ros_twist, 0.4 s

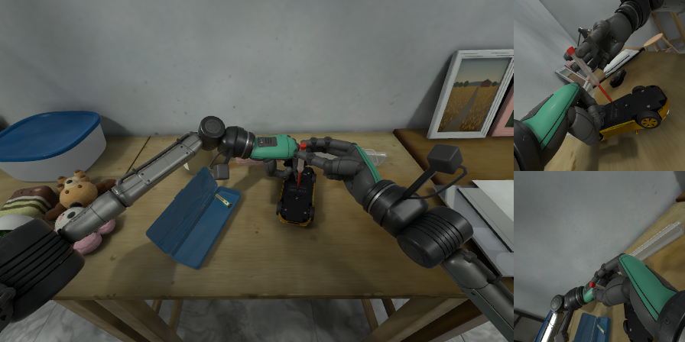R 563 -52 166, 36 93 -2, 93 -36 -6, 7, tips 13 35 124, 24 55 125, 6 58 126, -11 43 56, -22 42 51. L 613 -48 52, 8 -48 -87, -8 87 -49, 0, tips 21 -44 81, 17 -48 125, 6 -43 74, -10 -40 66, -23 -39 60. Base. Head 5 25. Camera 221 8 419, 74 7 -66, 8 -100 -2

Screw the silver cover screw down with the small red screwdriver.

right_twist: {linear: {x: -0.017, y: 0.002, z: 0.002}, angular: {x: 0.02, y: 0.10, z: 0.00}}
right_gripper: {position: 0.000}
right_thumb: {thumb_x: 0.000, thumb_y: 0.000, thumb_z: 0.000}
right_index: {index_x: 0.000, index_y: 0.000, index_z: 0.000}
right_middle: {middle_x: 0.000, middle_y: 0.000, middle_z: 0.000}
right_ring: {ring_x: 0.000, ring_y: 0.000, ring_z: 0.000}
right_little: {little_x: 0.000, little_y: 0.000, little_z: 0.000}
left_twist: {linear: {x: 0.000, y: 0.000, z: 0.000}, angular: {x: 0.00, y: 0.00, z: 0.00}}
left_gripper: {position: 0.000}
left_thumb: {thumb_x: 0.000, thumb_y: 0.000, thumb_z: 0.000}
left_index: {index_x: 0.000, index_y: 0.000, index_z: 0.000}
left_middle: {middle_x: 0.000, middle_y: 0.000, middle_z: 0.000}
left_ring: {ring_x: 0.000, ring_y: 0.000, ring_z: 0.000}
left_little: {little_x: 0.000, little_y: 0.000, little_z: 0.000}
cmd_vel: {linear: {x: 0.000, y: 0.000}, angular: {z: 0.000}}
head: {pan: 0.00, tilt: 0.00}
